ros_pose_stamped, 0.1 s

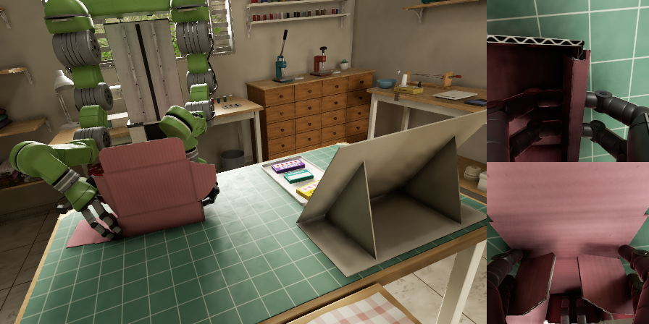R 492 -123 24, 4 57 -82, -100 6 -1, 110, tips 16 -61 149, 18 65 145, -18 80 144, -18 -76 146. L 497 105 12, 1 9 -100, 1 100 9, 6, tips 18 10 127, 18 -12 128, -18 -12 128, -18 9 127. Base. Camera 1206 88 453, -89 19 -41, 25 96 -9
right_pose: {position: {x: 0.4922, y: -0.1230, z: 0.0237}, orientation: {x: -0.654, y: 0.695, z: 0.202, w: 0.220}}
right_gripper: {position: 0.1105}
right_thumb: {thumb_x: 0.0159, thumb_y: -0.0611, thumb_z: 0.1486}
right_index: {index_x: 0.0184, index_y: 0.0654, index_z: 0.1452}
right_middle: {middle_x: -0.0184, middle_y: 0.0802, middle_z: 0.1436}
right_ring: {ring_x: -0.0184, ring_y: -0.0758, ring_z: 0.1457}
left_pose: {position: {x: 0.4966, y: 0.1048, z: 0.0115}, orientation: {x: 0.007, y: 0.999, z: 0.043, w: 0.006}}
left_gripper: {position: 0.0057}
left_thumb: {thumb_x: 0.0184, thumb_y: 0.0102, thumb_z: 0.1271}
left_index: {index_x: 0.0184, index_y: -0.0115, index_z: 0.1276}
left_middle: {middle_x: -0.0184, middle_y: -0.0122, middle_z: 0.1276}
left_ring: {ring_x: -0.0184, ring_y: 0.0094, ring_z: 0.1274}
base: {forward: 0.0000, left: 0.0000, turn_left: 0.000}

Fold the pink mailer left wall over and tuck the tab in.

right_pose: {position: {x: 0.4912, y: -0.1211, z: 0.0173}, orientation: {x: -0.655, y: 0.693, z: 0.206, w: 0.219}}
right_gripper: {position: 0.0957}
right_thumb: {thumb_x: 0.0190, thumb_y: -0.0564, thumb_z: 0.1485}
right_index: {index_x: 0.0184, index_y: 0.0541, index_z: 0.1474}
right_middle: {middle_x: -0.0184, middle_y: 0.0752, middle_z: 0.1458}
right_ring: {ring_x: -0.0184, ring_y: -0.0710, ring_z: 0.1474}
left_pose: {position: {x: 0.4962, y: 0.1051, z: 0.0032}, orientation: {x: 0.007, y: 0.998, z: 0.063, w: 0.000}}
left_gripper: {position: 0.0000}
left_thumb: {thumb_x: 0.0184, thumb_y: 0.0088, thumb_z: 0.1274}
left_index: {index_x: 0.0184, index_y: -0.0081, index_z: 0.1267}
left_middle: {middle_x: -0.0184, middle_y: -0.0082, middle_z: 0.1264}
left_ring: {ring_x: -0.0184, ring_y: 0.0030, ring_z: 0.1252}
